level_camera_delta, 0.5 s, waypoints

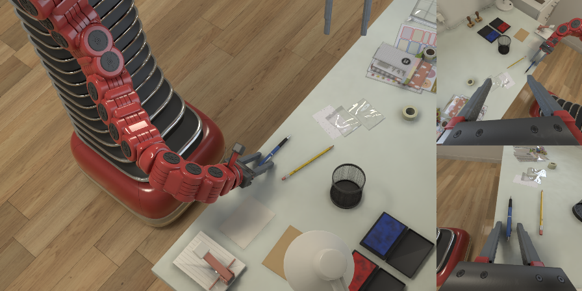R -11 1516 840, 56 59 58, 72 0 -69, 34. L 204 1233 1039, -11 77 -63, -99 -17 -3, 80. Camera 1530, -8 86 51, 100 9 0

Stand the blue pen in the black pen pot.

R500502501499500501467 L500500500
